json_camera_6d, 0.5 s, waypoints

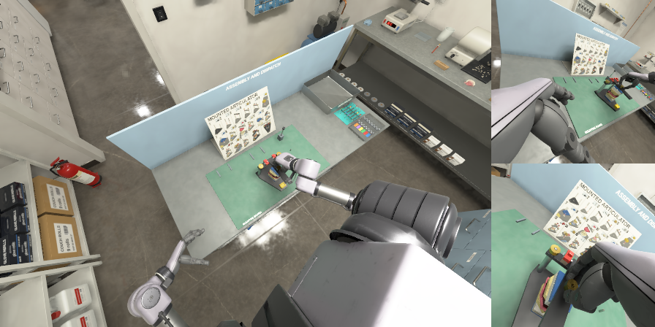R 175 24 867, -3 38 93, -60 -75 29, 15, tips 14 32 124, 22 61 125, 5 63 125, -12 43 56, -28 40 51. L -165 325 641, 82 8 57, 32 76 -57, 96, tips 15 12 123, 26 -105 124, 5 -106 125, -16 -106 122, -40 -102 103. Base. Head -48 66. Camera 962, 0 -41 -91
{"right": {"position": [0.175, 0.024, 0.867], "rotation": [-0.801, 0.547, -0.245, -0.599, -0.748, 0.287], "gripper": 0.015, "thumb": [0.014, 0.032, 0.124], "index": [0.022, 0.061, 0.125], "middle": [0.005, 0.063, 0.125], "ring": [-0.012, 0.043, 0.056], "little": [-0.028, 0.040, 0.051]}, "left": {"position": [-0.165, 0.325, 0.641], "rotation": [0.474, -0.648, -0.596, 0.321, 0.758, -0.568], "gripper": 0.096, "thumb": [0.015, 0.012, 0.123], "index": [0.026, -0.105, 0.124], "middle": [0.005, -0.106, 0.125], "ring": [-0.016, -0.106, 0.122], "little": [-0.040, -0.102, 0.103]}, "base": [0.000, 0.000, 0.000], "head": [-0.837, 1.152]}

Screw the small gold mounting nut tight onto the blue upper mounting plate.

{"right": {"position": [0.175, 0.025, 0.868], "rotation": [-0.984, 0.165, -0.071, -0.179, -0.914, 0.364], "gripper": 0.000, "thumb": [0.020, 0.063, 0.110], "index": [0.021, 0.044, 0.119], "middle": [0.005, 0.046, 0.117], "ring": [-0.012, 0.043, 0.056], "little": [-0.027, 0.039, 0.052]}, "left": {"position": [-0.165, 0.325, 0.641], "rotation": [0.474, -0.648, -0.596, 0.321, 0.758, -0.568], "gripper": 0.096, "thumb": [0.015, 0.012, 0.123], "index": [0.026, -0.105, 0.124], "middle": [0.005, -0.106, 0.125], "ring": [-0.016, -0.106, 0.122], "little": [-0.040, -0.102, 0.103]}, "base": [0.000, 0.000, 0.000], "head": [-0.837, 1.152]}
